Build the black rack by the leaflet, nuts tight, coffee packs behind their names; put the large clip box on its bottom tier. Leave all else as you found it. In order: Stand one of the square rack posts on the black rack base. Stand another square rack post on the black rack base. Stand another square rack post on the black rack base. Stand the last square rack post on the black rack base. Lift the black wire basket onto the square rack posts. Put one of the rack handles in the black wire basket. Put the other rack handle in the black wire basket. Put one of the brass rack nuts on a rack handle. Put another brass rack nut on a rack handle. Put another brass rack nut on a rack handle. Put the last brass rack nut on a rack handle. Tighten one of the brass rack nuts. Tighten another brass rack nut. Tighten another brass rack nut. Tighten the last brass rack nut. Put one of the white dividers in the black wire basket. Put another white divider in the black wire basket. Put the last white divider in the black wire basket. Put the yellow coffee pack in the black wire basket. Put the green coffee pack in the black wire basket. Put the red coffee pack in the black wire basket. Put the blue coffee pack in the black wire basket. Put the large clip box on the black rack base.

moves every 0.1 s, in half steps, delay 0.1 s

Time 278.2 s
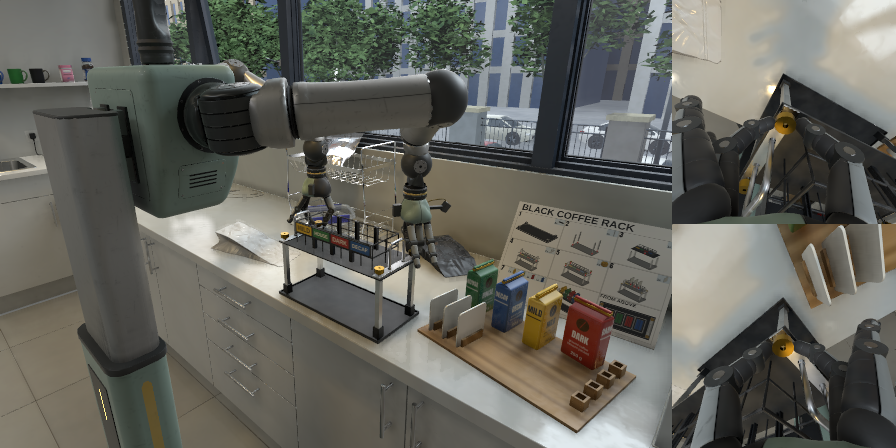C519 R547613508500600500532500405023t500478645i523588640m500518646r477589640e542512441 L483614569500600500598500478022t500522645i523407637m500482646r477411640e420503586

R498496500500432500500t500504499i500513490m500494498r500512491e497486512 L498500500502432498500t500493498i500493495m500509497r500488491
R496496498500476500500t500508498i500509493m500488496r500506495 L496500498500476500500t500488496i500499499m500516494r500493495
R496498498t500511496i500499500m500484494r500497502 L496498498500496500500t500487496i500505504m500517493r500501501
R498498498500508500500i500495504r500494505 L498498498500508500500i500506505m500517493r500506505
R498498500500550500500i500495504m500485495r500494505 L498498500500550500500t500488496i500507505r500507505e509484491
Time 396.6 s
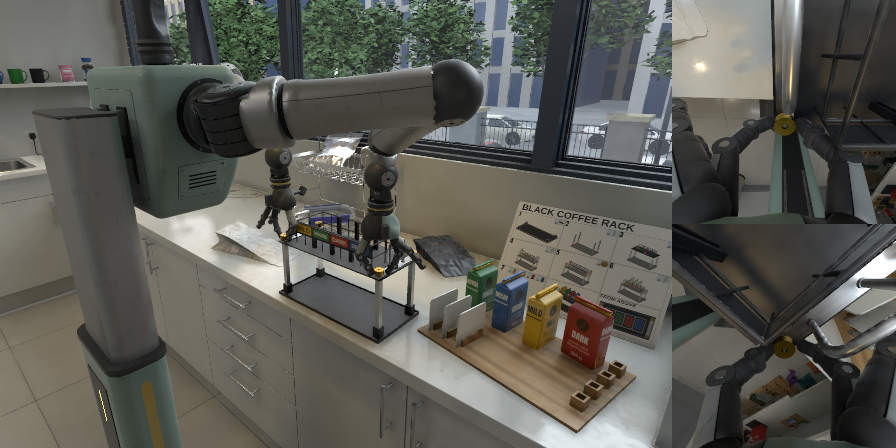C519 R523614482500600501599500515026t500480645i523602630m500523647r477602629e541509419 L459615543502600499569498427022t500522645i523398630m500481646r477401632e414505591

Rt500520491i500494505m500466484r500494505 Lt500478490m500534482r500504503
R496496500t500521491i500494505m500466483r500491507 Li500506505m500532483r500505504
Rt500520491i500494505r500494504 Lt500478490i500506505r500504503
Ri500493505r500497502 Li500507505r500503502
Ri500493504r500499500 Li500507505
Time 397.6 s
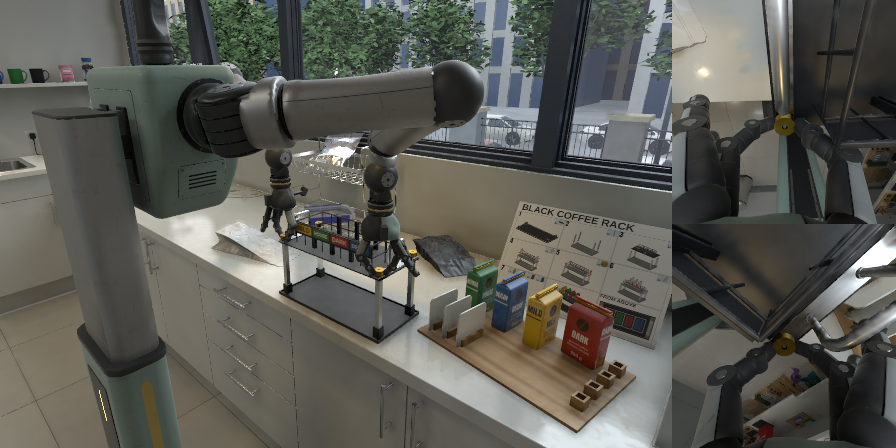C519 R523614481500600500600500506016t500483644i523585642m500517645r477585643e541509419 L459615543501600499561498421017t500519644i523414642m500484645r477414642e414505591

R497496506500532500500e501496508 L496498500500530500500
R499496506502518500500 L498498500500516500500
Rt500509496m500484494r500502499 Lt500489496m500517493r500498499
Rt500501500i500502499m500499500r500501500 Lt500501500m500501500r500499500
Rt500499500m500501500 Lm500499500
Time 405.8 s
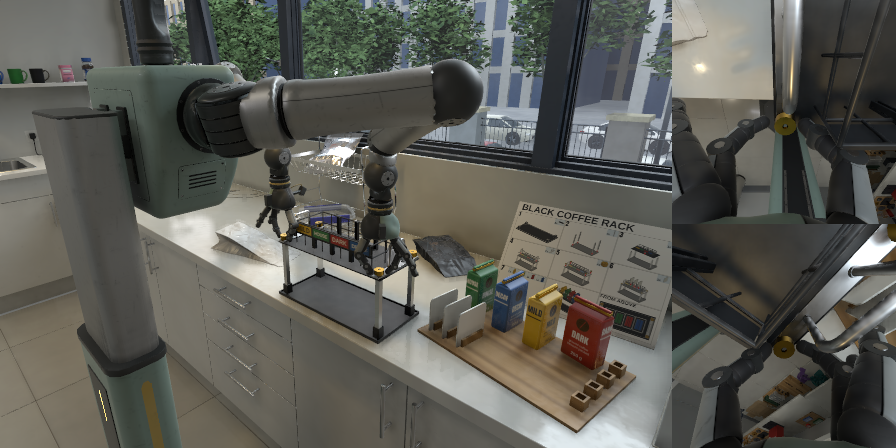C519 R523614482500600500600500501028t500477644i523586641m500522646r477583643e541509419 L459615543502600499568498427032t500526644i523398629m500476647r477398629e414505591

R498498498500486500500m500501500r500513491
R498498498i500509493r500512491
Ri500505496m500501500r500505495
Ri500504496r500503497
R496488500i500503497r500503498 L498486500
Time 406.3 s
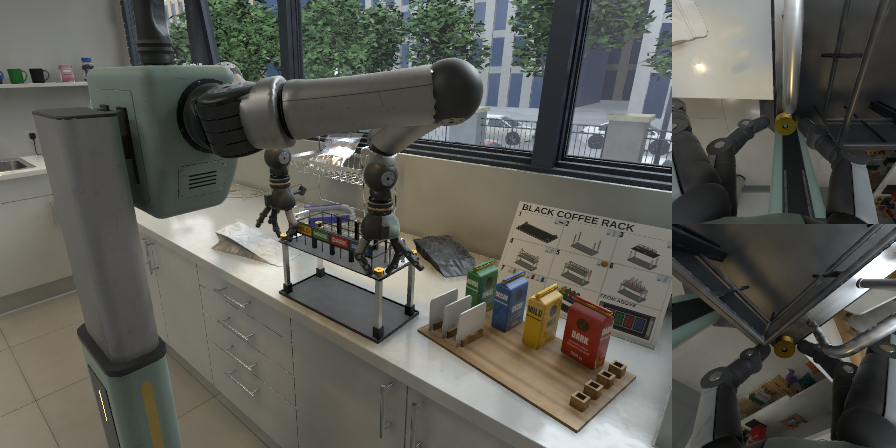C519 R523614482500600501599500515030t500475645i523599632m500523646r477597634e541508419 L459615543502600499568498427032t500526644i523398629m500476647r477398629e414505591

R496466500i500503497 L498466500500498500500
R498442500 L496442500500490500500
R498424500r500504497 L494422501498478500500
R496424500r500504497 L492420515498470500500
R496440500i500504496r500504496e493470495 L482434540500466502500
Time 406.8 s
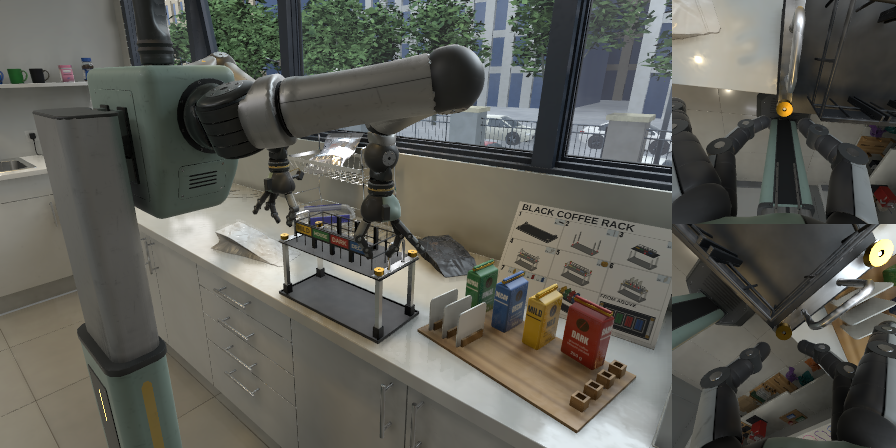C519 R523600482500600501599500515031t500475645i523600632m500524646r477599633e540504416 L459601544502600498576497435032t500526644i523398629m500476647r477398629e410498591

R496462500r500503497e496478498 L475454567500464502500
R496482502r500504497 L472474588500464500500
Rr500503498 L469484598500464500500
Rr500504496 L469484598500466500500
Rr500501499 L466482596500466500500
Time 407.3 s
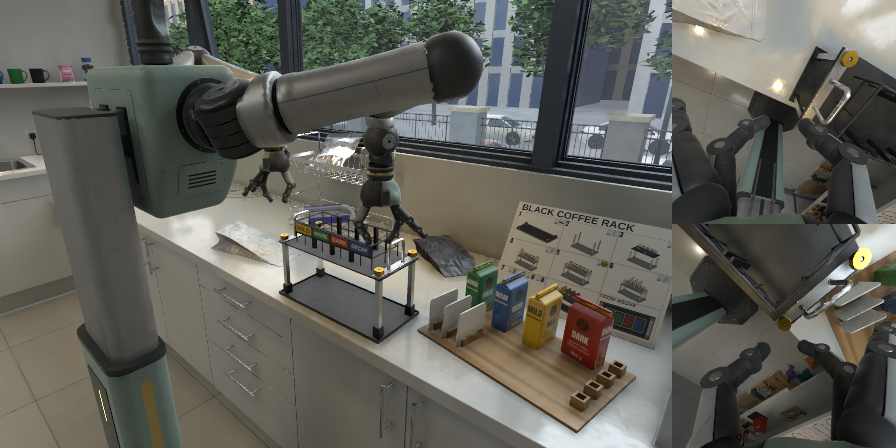C519 R523594483500600500599500515031t500475645i523600632m500524646r477602630e539499415 L452591565502600499594498465032t500526644i523398629m500476647r477398629e391493596

Rr500502498 L466482594500466500500e436498507
L466482596500464502500e446492502
L468484594500464502500e457484497
L468484596500464500500e463488496
L469482598502464500500
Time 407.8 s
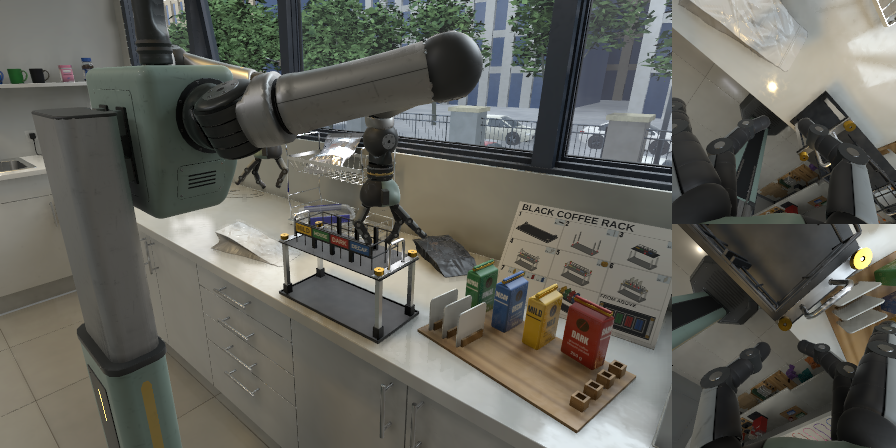C519 R522594483500600500599500515031t500475645i523600632m500524646r477601631e539500415 L443587592502600499600498498032t500526644i523398629m500476647r477398629e373492598

L468482596502466502500
L469482598502466502500
L468482596500464500500
L468482596500464500500
L472490588502466502500e510500501
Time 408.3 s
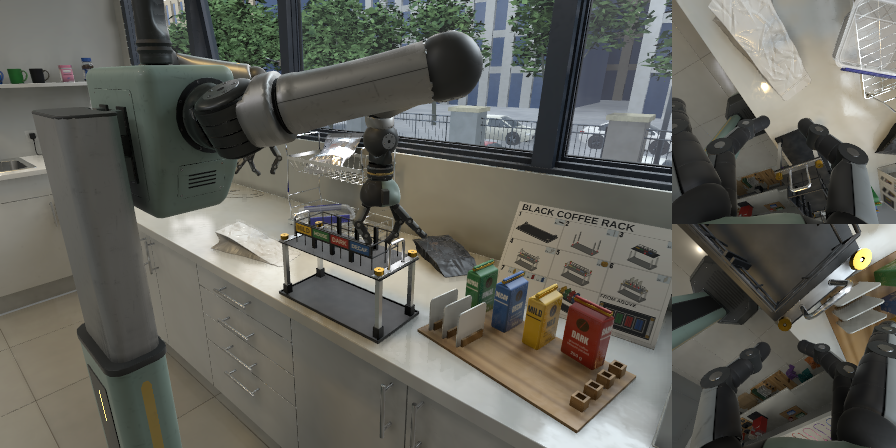C519 R522594483500600500599500515031t500475645i523600632m500524646r477601631e539499415 L435582620501600499595499531032t500526644i523398629m500476647r477398629e365492598

L476504575502466502500e516504502
L484518552502470500500e515512504
L491530523502478500500
L496526504502488500500
L498512498
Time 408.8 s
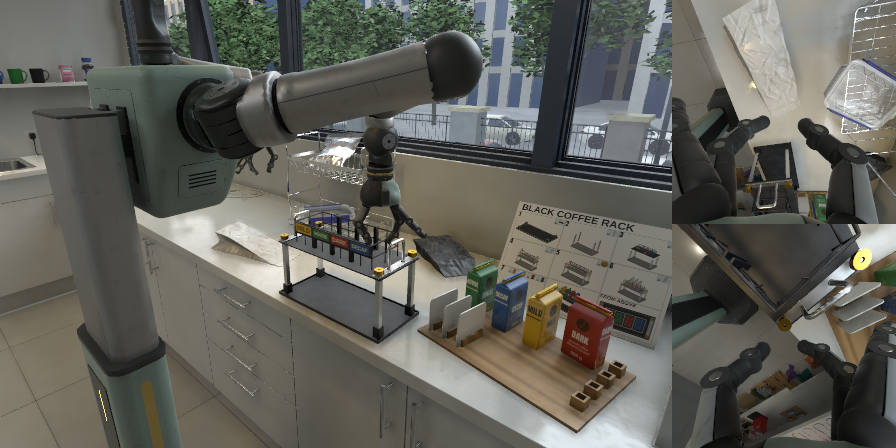C519 R522594483500600500599500515031t500475645i523600632m500524646r477601631e539499415 L430586635501600500584499555032t500526644i523398629m500476647r477398629e367495599

hold
L500498496500500500500
hold
hold
hold
hold
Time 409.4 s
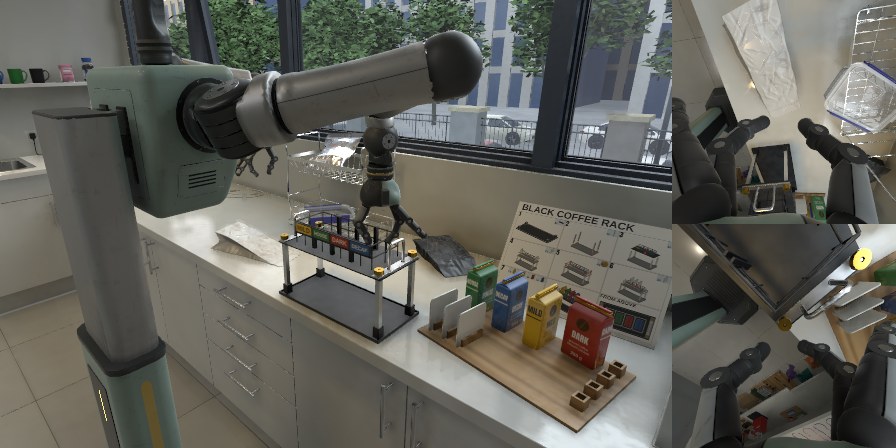C519 R522594483500600500599500515031t500475645i523600632m500524646r477601631e539499415 L430587635501600500583499556032t500526644i523398629m500476647r477398629e367496599

R500500496 L500498496
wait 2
R500498498
L500498498
Rt500499501i500502498m500501501r500502498
Rt500492503i500499501m500508502r500498501
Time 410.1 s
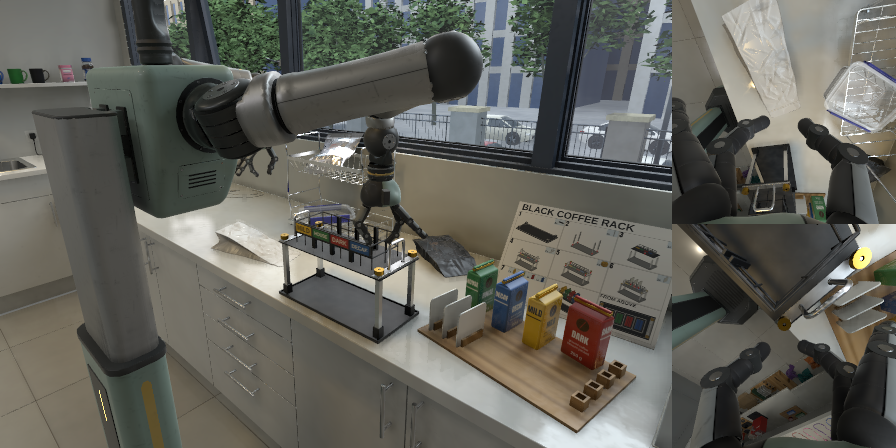C519 R523594483500600500599500515031t500475645i523600632m500524646r477601631e539500415 L431587635501600500583499556032t500526644i523398629m500476647r477398629e367496599

Rt500476506i500493506m500523505r500489508
Rt500460503i500485510m500535503r500485511
Rt500460499i500478512m500542498r500482510
Rt500467495i500482509r500488506
Rt500481495i500488505m500518496r500494502
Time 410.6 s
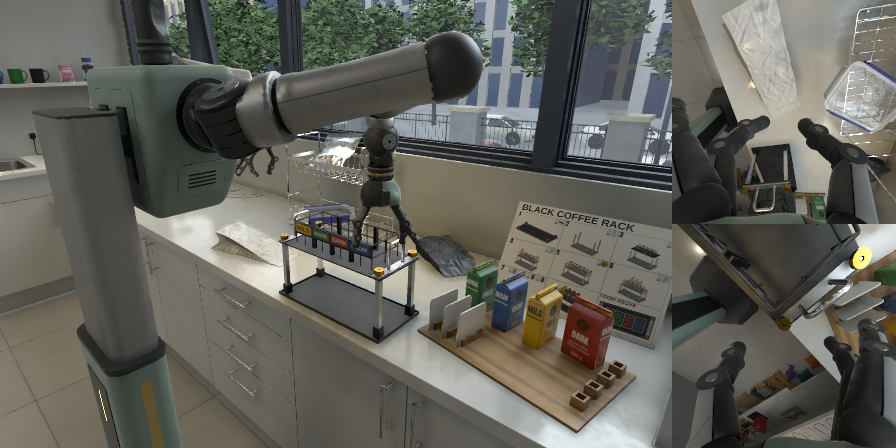C519 R523594483500600500599500515106t500438649i523582643m500562650r477581645e539500415 L431587635501600500583499556032t500526644i523398629m500476647r477398629e367496599

Rr500500499
hold
R500496498t500499499i500497501m500499500r500499498
R500480498500508500500t500503499i500494500m500495500r500496498
R504466500500514500500t500507499i500491500m500492500r500492498e494476499
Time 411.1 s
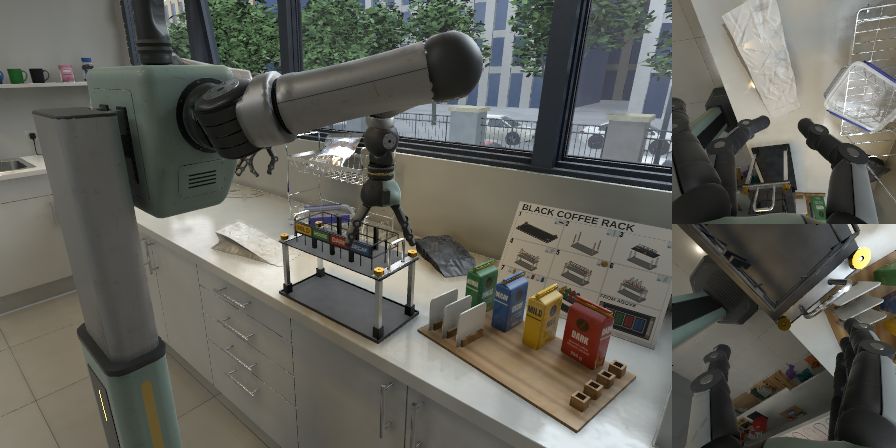C519 R523593482500600500599500514126t500426646i523573647m500573647r477572649e539500414 L431587635501600500583499556032t500526644i523398629m500476647r477398629e367496599

R514466502500516500500t500510500i500490500m500490500r500492498e492468501
R525476505500518500500t500510500i500490500m500490500r500492499e495478507
R537488508500520500500t500509500i500489500m500490499r500491499e499492508
R547498511500518500500t500507500i500489500m500490500r500490500
R552504512500518500500t500506500i500489500m500490500r500489500
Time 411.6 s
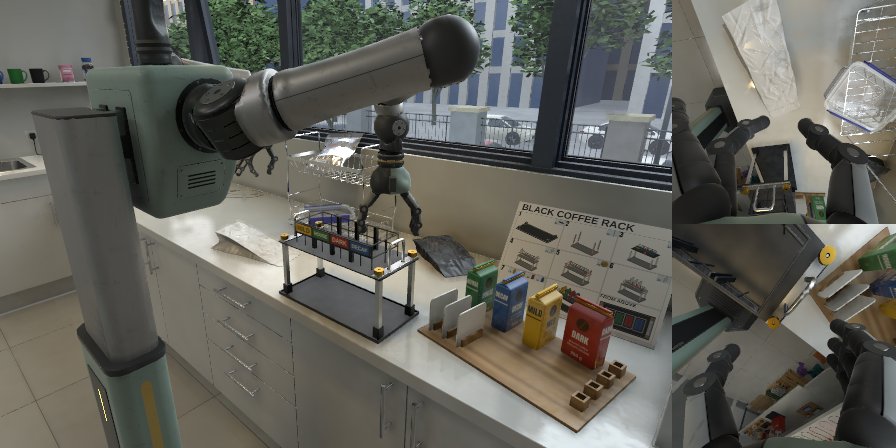C519 R530587484500600500600500497101t500439646i523557647m500557647r477558647e537494414 L430587635501600500583499556032t500526644i523398629m500476647r477398629e367496599

R551504510500518500500t500506499i500489500m500490500r500489500
R549504511500518500500t500507499i500488500m500489500r500489500
R549504511500518498500t500508500i500488500m500489500r500489500
R550504513500520498500t500509500i500488500m500489500r500488500
R552504512500520500500t500509500i500488500m500489500r500488500
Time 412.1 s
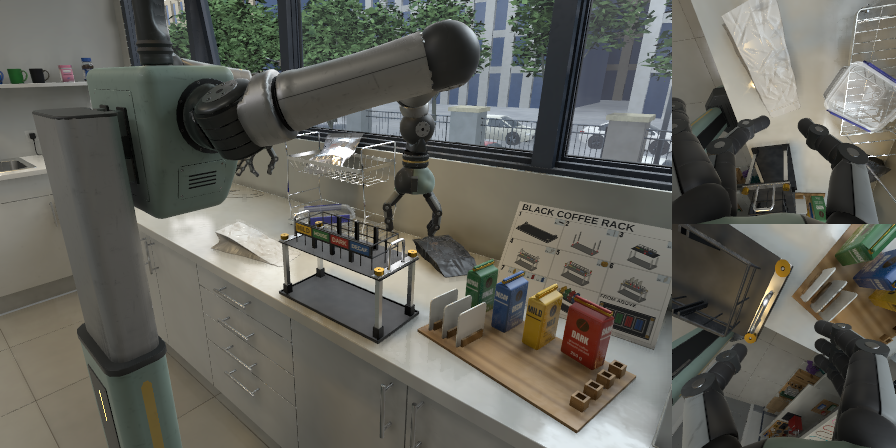C519 R544589488500600500598500480077t500447645i523541647m500542647r477543647e538496417 L431587635501600500583499556032t500526644i523398629m500476647r477398629e367496599

R550506513500518500500t500510500i500488500m500488500r500488500
R546508511502518498500t500510500i500488500m500488500r500488500
R541512509502518498500t500510500i500488500m500488500r500488500
R537516506500518498500t500510500i500489500m500488500r500488500e503500530
R533518506500518498500t500511500i500495500m500494500r500494500e503502530
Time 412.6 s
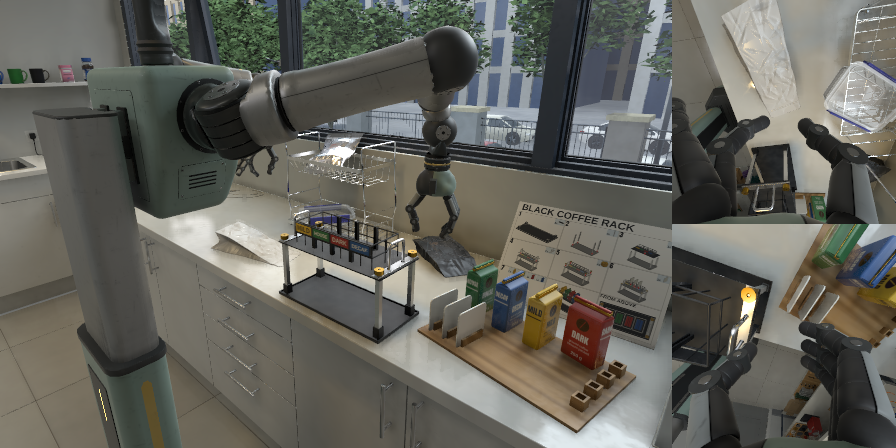C519 R557592492499600500593501463048t500460645i523524647m500526647r477525647e539497423 L431587635501600500583499556032t500526644i523398629m500476647r477398629e367496599

R531520509500518500500t500512500i500496500m500494500r500494500
R527528505500518500500t500512500
R521530504500518498500t500513500
R516534502500518498500t500506498i500496499m500496499r500496499
R514536500502518500500t500502500i500499500m500499500r500500499
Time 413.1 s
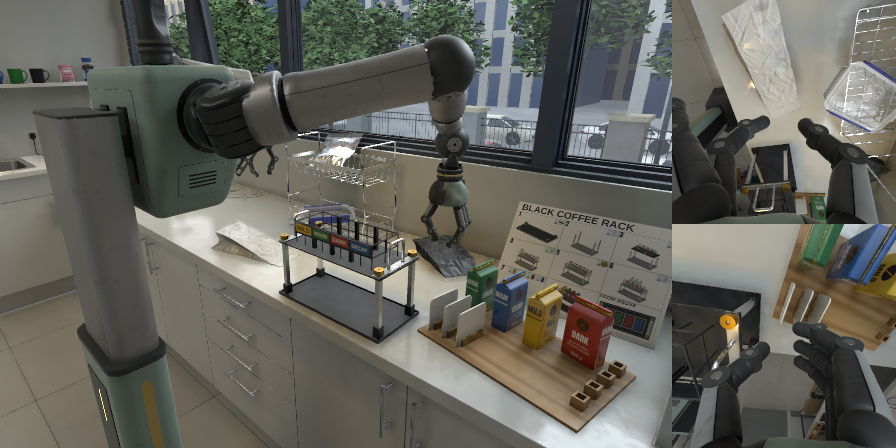C519 R565599494500600500585500447025t500476645i523519647m500519647r477518647e540500429 L431587635501600500583499556032t500526644i523398629m500476647r477398629e367496599

R510540501502518500500t500503500
R506546499500520500500t500506498i500498499m500498499r500499499
R502550500500518498500t500513496i500494498m500494498r500494499
R500550500502518498500t500502500i500501500m500501500r500501501
R500550498502518500500r500502501
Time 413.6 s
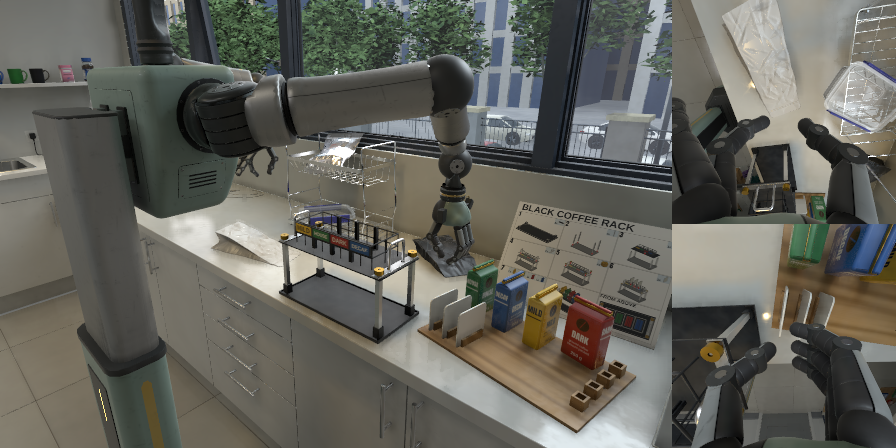C519 R567610495499600500575500434016t500482644i523515646m500516646r477516646e542507432 L431587635501600500583499556032t500526644i523398629m500476647r477398629e367496599

R498552496500518500500
R498552498500518498500t500497501
R498552498500518498500
R498548498502516500500
R498540498502514500500
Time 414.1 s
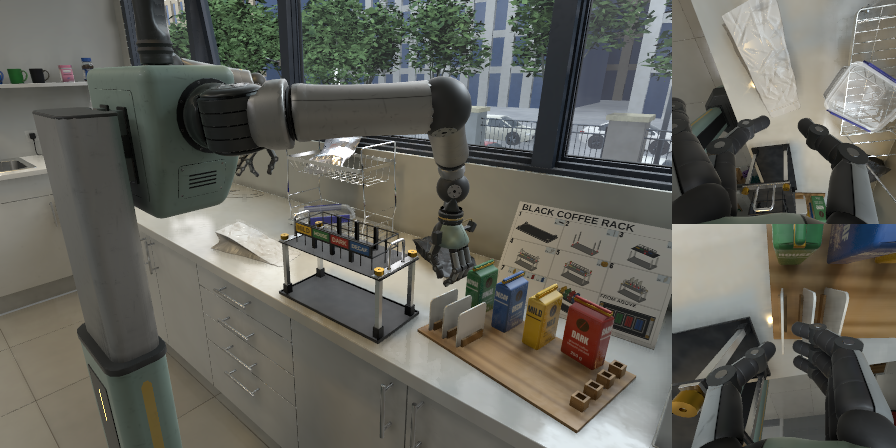C519 R567627495500600500561500421019t500481645i523518646m500518647r477518647e542515435 L431587635501600500583499556032t500526644i523398629m500476647r477398629e367496599

R500522498
R498506498500502500500
R498498498
hold
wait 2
R498518498
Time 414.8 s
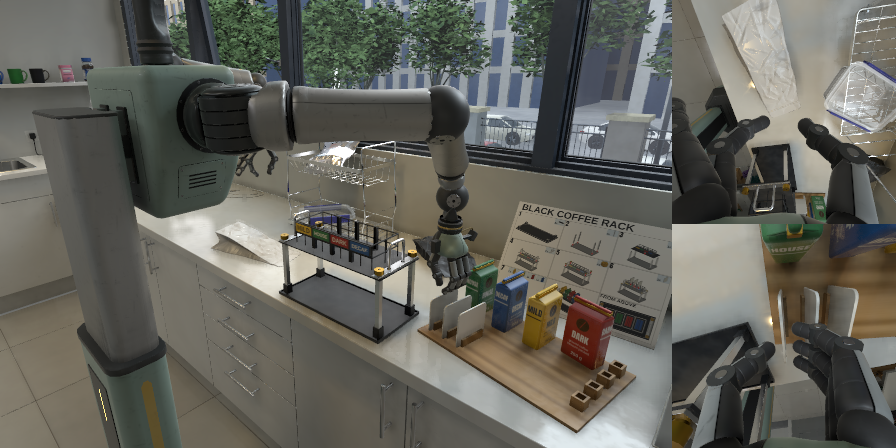C519 R567631495500600500557500418020t500481645i523518646m500518647r477518647e542519436 L431587635501600500583499556032t500526644i523398629m500476647r477398629e367496599

R498538500
R498540498
R498532498502500498500
R498516498
hold
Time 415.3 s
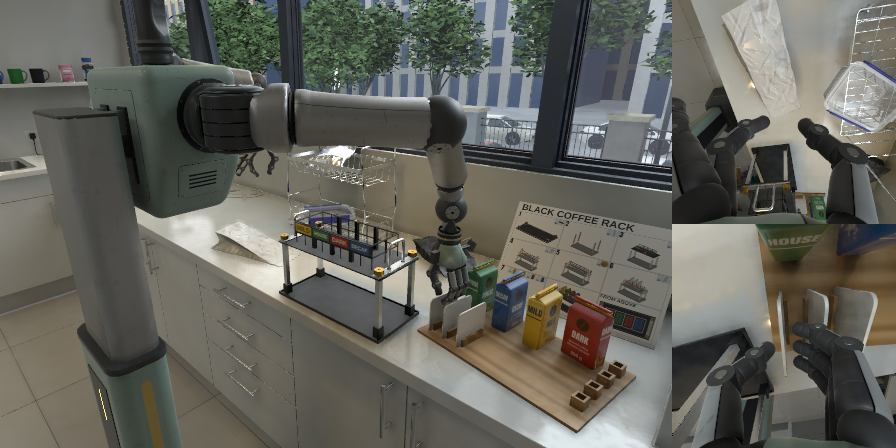C519 R567639495500600500557500418020t500481645i523518646m500518647r477518647e542523439 L431587635501600500583499556032t500526644i523398629m500476647r477398629e367496599

hold
Rt500501500i500499500m500498500r500498500
Rt500505500i500495500m500495500r500495500
hold
Ri500495500m500494500r500495500
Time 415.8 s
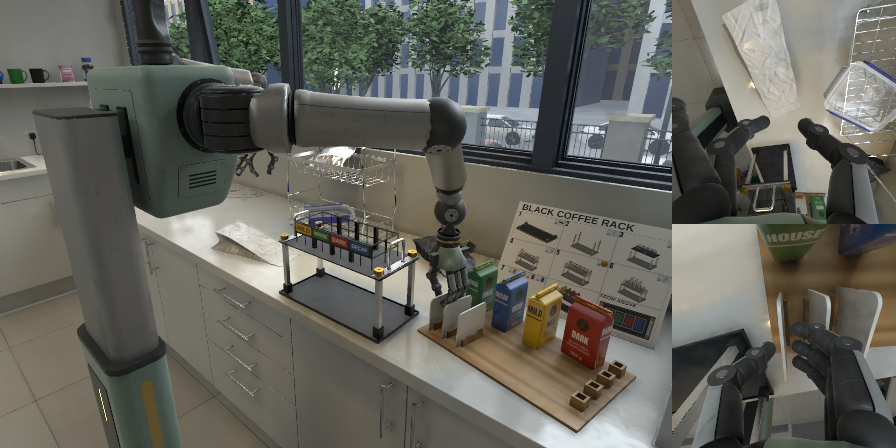C519 R567640495500600501557500418016t500482645i523516647m500516647r477515647e542524438 L431587635501600500583499556032t500526644i523398629m500476647r477398629e367496599

Rt500505500i500495500m500494500r500495500
Rt500505500i500495500m500494500r500495500
Ri500495500m500494500r500495500
Rt500505500i500495500m500494500r500495500
Rt500502500i500495500m500498500r500495500
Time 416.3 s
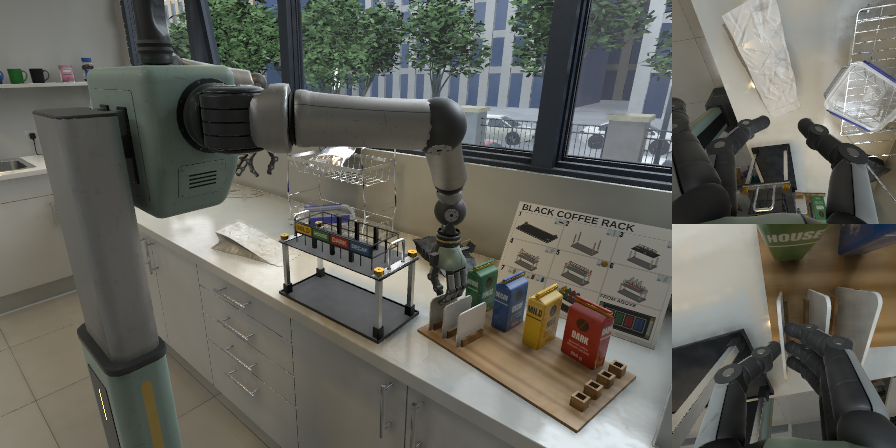C519 R567640495500600501557500418002t500488645i523509647m500508647r477509647e542524438 L431587635501600500583499556032t500526644i523398629m500476647r477398629e367496599

Rt500503499i500499499m500498499r500499499
Rt500508496i500498498m500496497r500497498
Rt500512494i500496497m500493497r500495497
R498496498t500513494i500495498m500493497
R498482498i500494498r500494498
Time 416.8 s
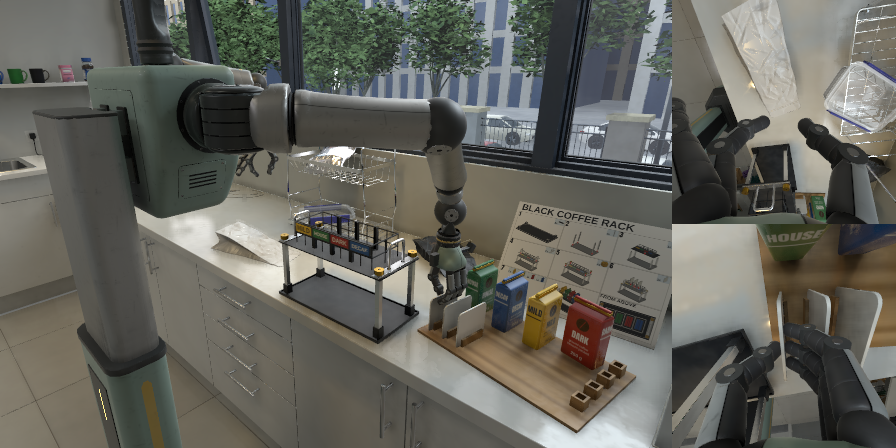C519 R567640495500600501557500418000t500490644i523508646m500507647r477507646e542524438 L431587635501600500583499556032t500526644i523398629m500476647r477398629e367496599

R500466498m500493497
R500462498
R498466498r500494497
R498478500
hold
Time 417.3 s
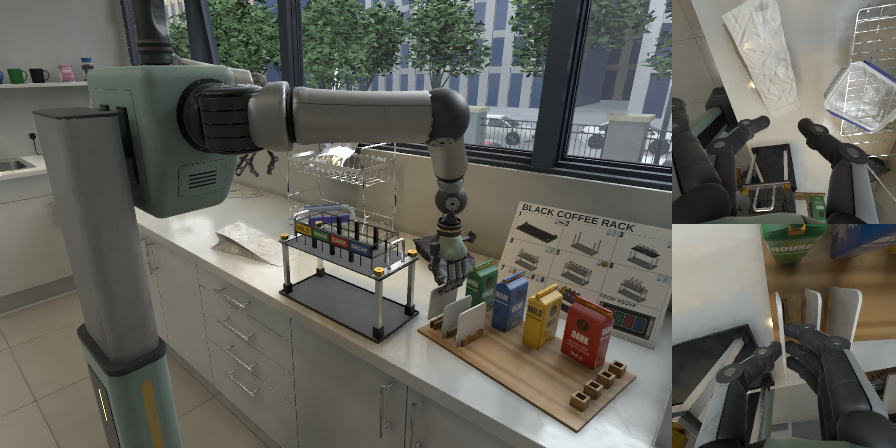C519 R567632495501600501557500418000t500490644i523507646m500507647r477507646e542520436 L431587635501600500583499556032t500526644i523398629m500476647r477398629e367496599

hold
hold
R498474498
R498446496
R498418496
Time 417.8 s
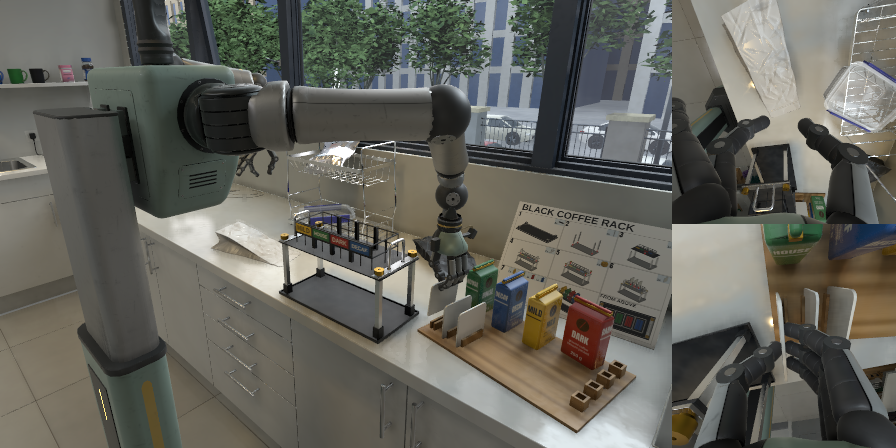C519 R567628495501600501558500418000t500490644i523507646m500507647r477507646e542518435 L431587635501600500583499556032t500526644i523398629m500476647r477398629e367496599

R498402498
R498394498
R500390498
R500388498498500500500
R498390500e489438507
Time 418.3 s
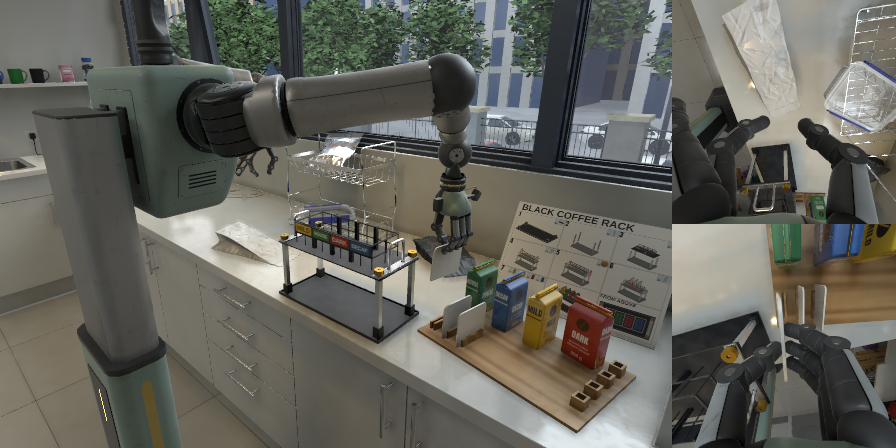C519 R567601495501600501557500418000t500490644i523507646m500507647r477507646e542506429 L431587635501600500583499556032t500526644i523398629m500476647r477398629e367496599

R490400503e485432512
R483408508e482430516
R471422513e484444518
R460434521498498500500e484452522
R447454528498496500500e483458528
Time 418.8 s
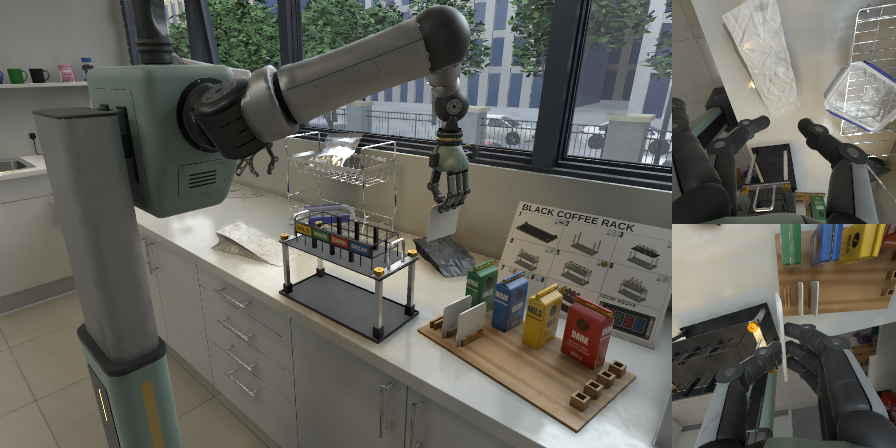C519 R563576497501600500558500418000t500490644i523507646m500507647r477507646e537489429 L431587635501600500583499556032t500526644i523398629m500476647r477398629e367496599

R436466535498494498500e485466532
R422484543498492498500e490480537
R413494550500492498500e487476548
R407502551500492498500e482472556
R403502553498492498500e481478565
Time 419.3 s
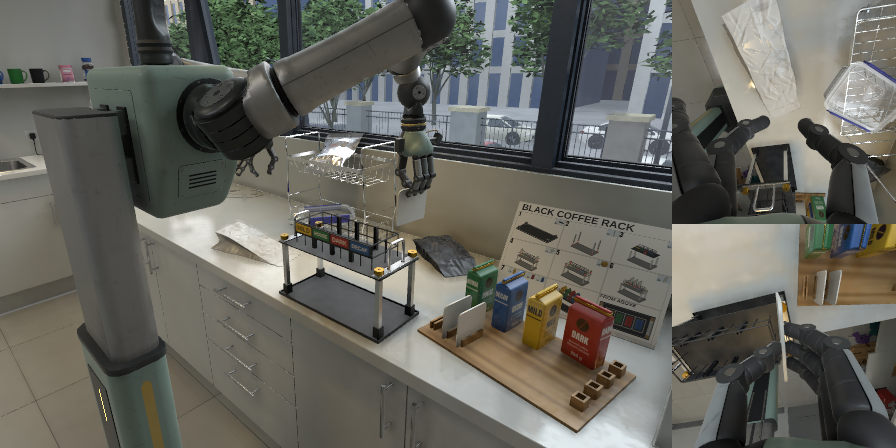C519 R543571509503600499563497422000t500490644i523507646m500507647r477507646e533480437 L431587635501600500583499556032t500526644i523398629m500476647r477398629e367496599

R405504551498494498500e483488568
R403506553500494498500e482492570
R405504553500492498500
R407504551500492498500
R405504551500492498500
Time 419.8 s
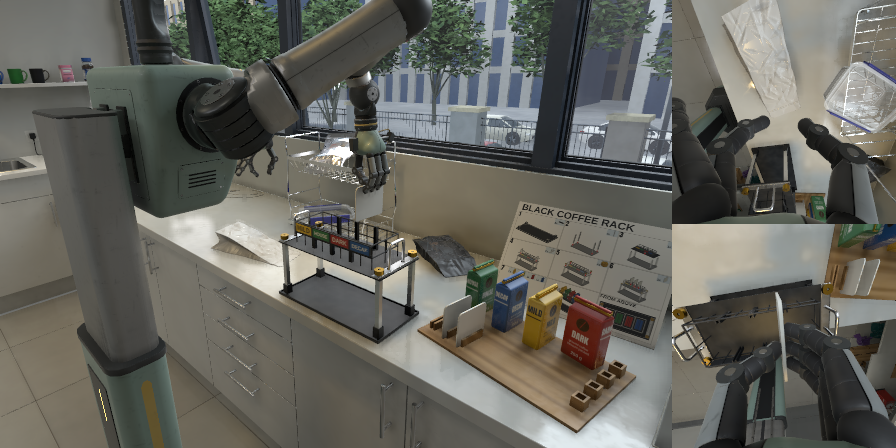C519 R517572524506600497568494427000t500490644i523507646m500507647r477507646e528476455 L431587635501600500583499556032t500526644i523398629m500476647r477398629e367496599

R407504551500492498500
R409504550500494498500
R417506546500494498500
R441514529
R469520513500498500500
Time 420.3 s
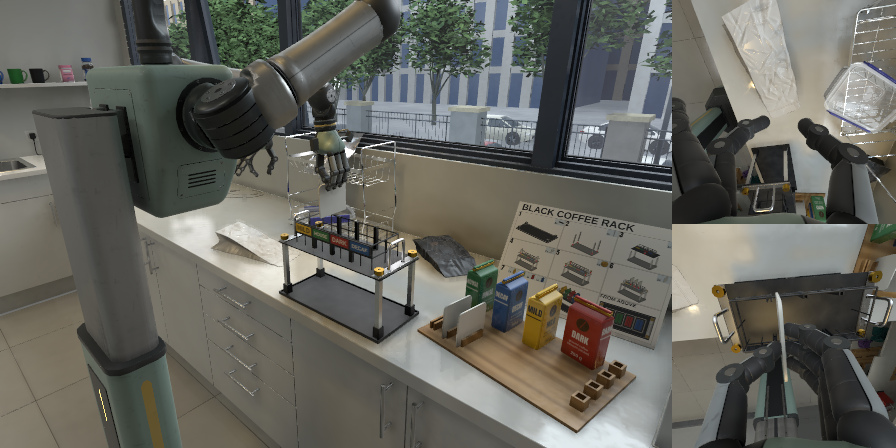C519 R492574538509600496572491432000t500490644i523507646m500507647r477507646e517476476 L430587635501600500583499556032t500526644i523398629m500476647r477398629e367496599

R490514501
R500504496
hold
hold
hold
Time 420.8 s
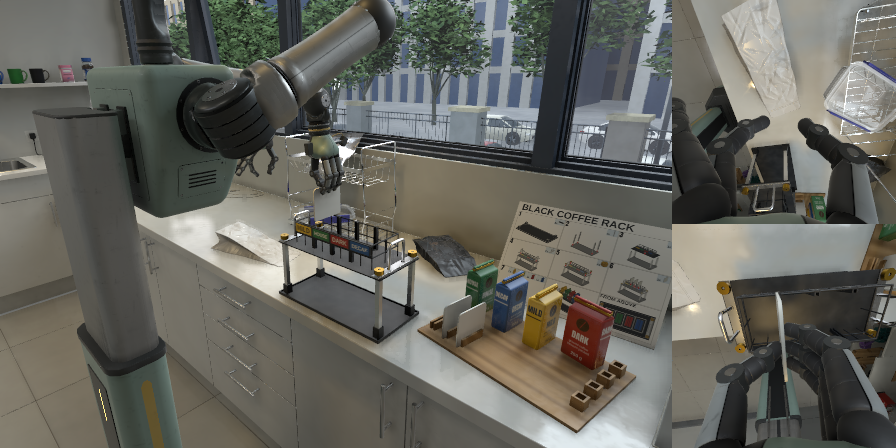C519 R490577539509600496573491432000t500490644i523507646m500507647r477507646e515478480 L431587635501600500583499556032t500526644i523398629m500476647r477398629e367495599

hold
R497506492e496498502
R495512489
R495508491
hold
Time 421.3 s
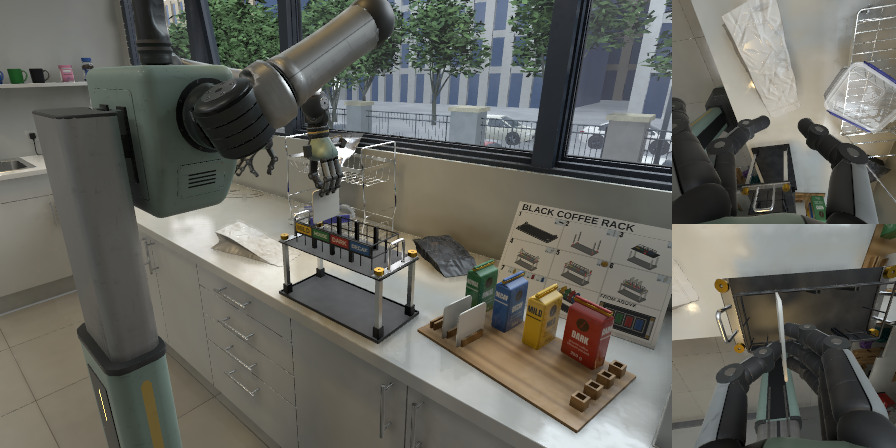C519 R489579538509600496573491432000t500490644i523507646m500507647r477507646e515477480 L430587635501600500583499556032t500526644i523398629m500476647r477398629e367496599

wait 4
R502498496
hold
hold
hold
R499496492
R501496490t500511495i500493497m500492496r500495498
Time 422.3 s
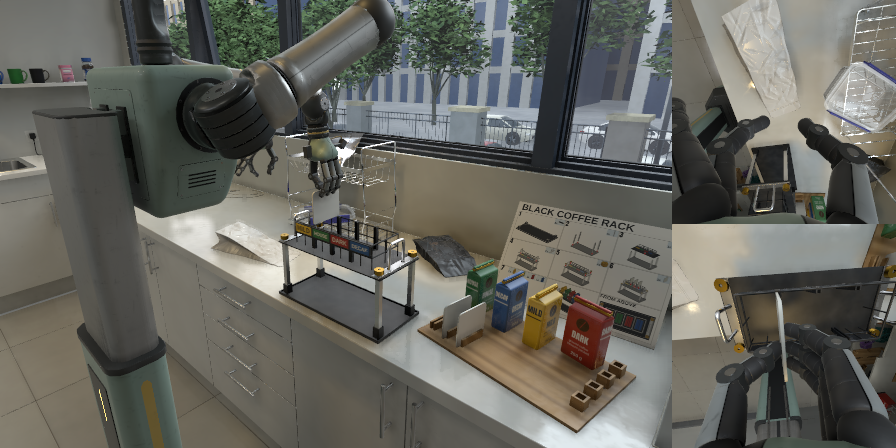C519 R489579538509600496573491432000t500490644i523507646m500507647r477507646e515478480 L431587635501600500583499556032t500526644i523398629m500476647r477398629e367496599

R501496492
hold
hold
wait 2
R500500496500502500500
R499500494
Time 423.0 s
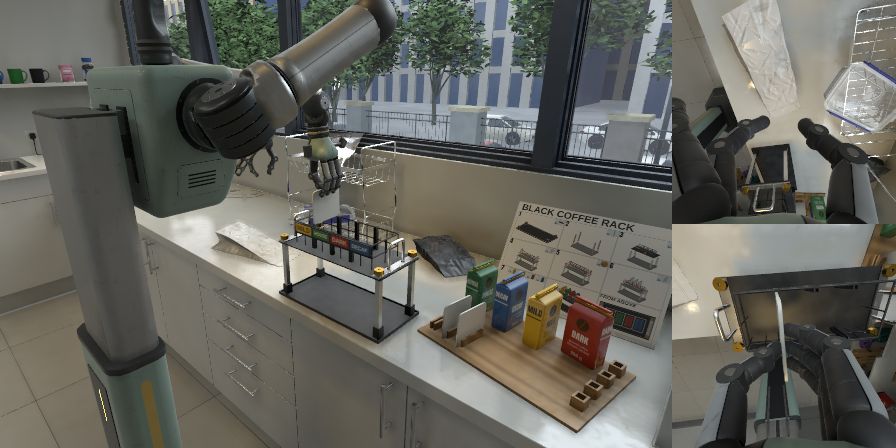C519 R490578537509600496573491432000t500490644i523507646m500507647r477507646e516477479 L430587635501600500583499556032t500526644i523398629m500476647r477398629e367496599

hold
R500502496
R500506498
R500510498
R500510496
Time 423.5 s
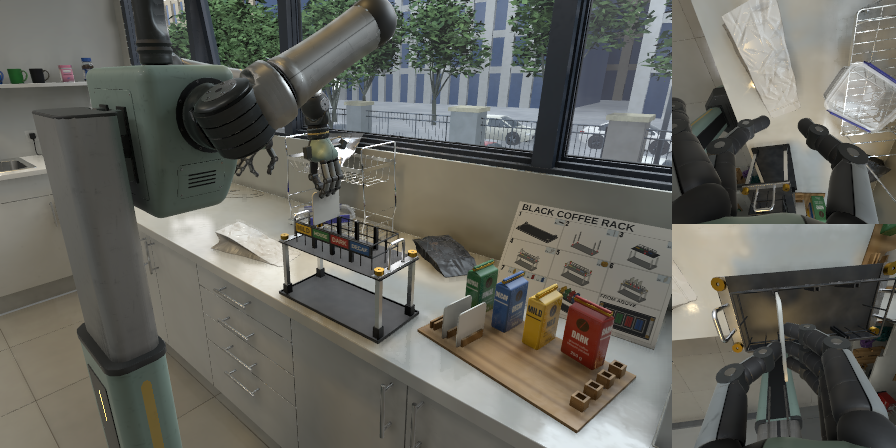C519 R489579537509600496572491431000t500490644i523507646m500507646r477507646e516478480 L430587635501600500583499556032t500526644i523398629m500476647r477398629e367496599

hold
hold
hold
R501496494
R499488494
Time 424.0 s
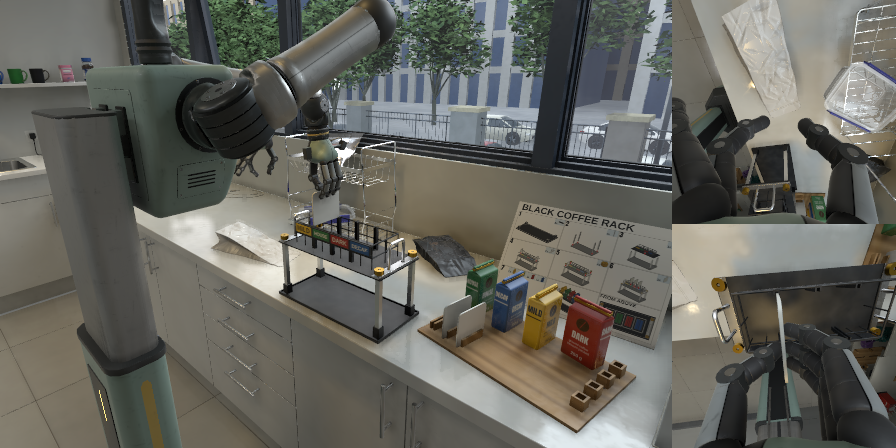C519 R489580537509600496572491431000t500491644i523507646m500507646r477507646e516478480 L430587635501600500583499556032t500526644i523398629m500476647r477398629e367496599

R500488496
hold
hold
hold
R500500498502502500500
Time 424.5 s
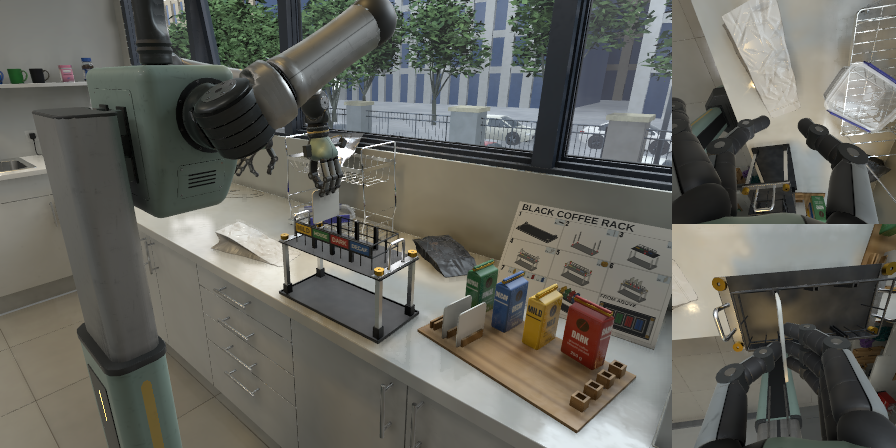C519 R489578537509600496572491431000t500490644i523507646m500507646r477507646e516477479 L430587635501600500583499556032t500526644i523398629m500476647r477398629e367496599

R500502500
R500502498500502500500
hold
R500502496
R500506496
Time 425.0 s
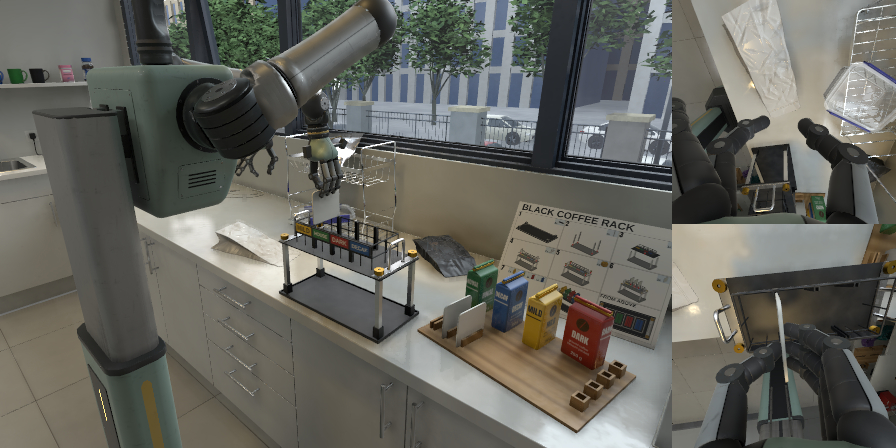C519 R489579537509600496571491430000t500490644i523507646m500507646r477507646e516478479 L431587635501600500583499556032t500526644i523398629m500476647r477398629e367496599

R500508498
R500508498
hold
R500502496
hold
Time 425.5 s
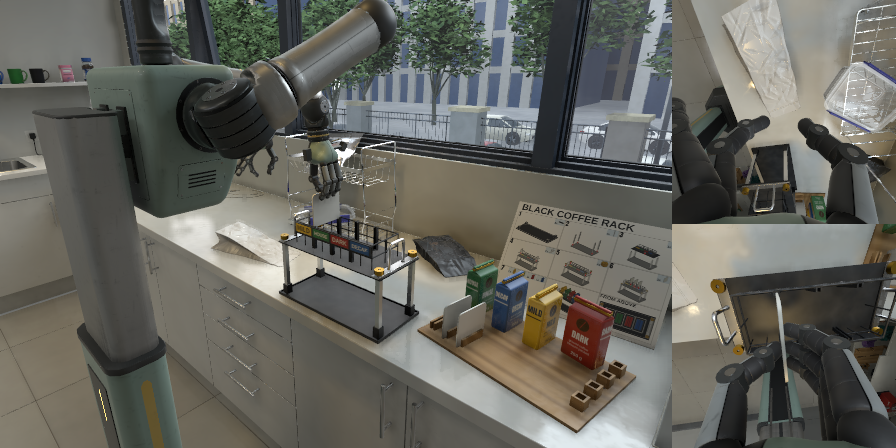C519 R489581537509600496571491430000t500490644i523507646m500507646r477507646e516479480 L431587635501600500583499556032t500526644i523398629m500476647r477398629e367496599

hold
R502512496
R502526496m500493497
R502534498500500502500
R502538498
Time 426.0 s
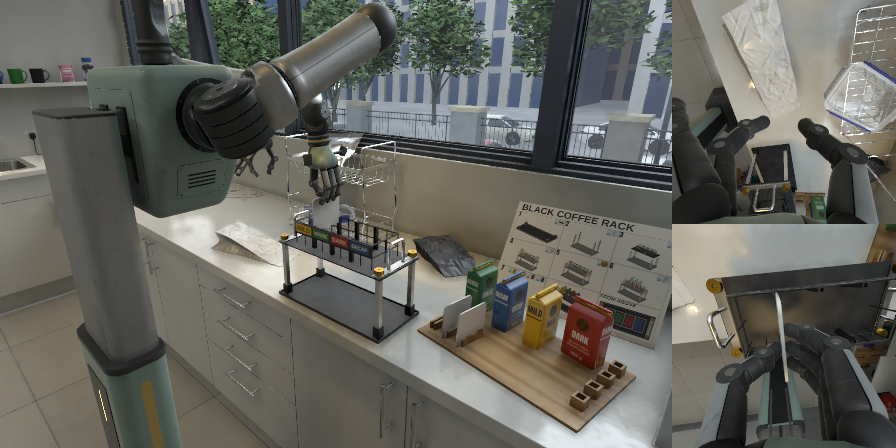C519 R490585537509600496571491430000t500490644i523507646m500507646r477507646e517481481 L430587635501600500583499556032t500526644i523398629m500476647r477398629e367496599

R500542496500500500500
R500542496
R500536496
R500524498500500500500t500508496i500495498m500495498r500495498
R500512496t500503499i500498499m500498499r500498499
